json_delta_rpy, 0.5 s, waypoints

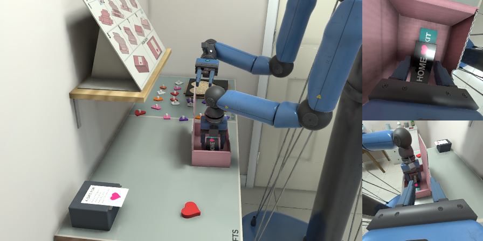R 424 -178 209, 12 91 -40, 99 -11 4, 40. L 385 2 31, -1 -21 -98, -100 2 0, 61. Base. Camera 443 1093 704, 5 -88 -47, -100 -6 1

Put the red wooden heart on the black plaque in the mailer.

{"right": {"position": {"x": 0.0, "y": -0.1, "z": 0.0}}, "left": {"position": {"x": -1.1, "y": 69.7, "z": 65.8}}}
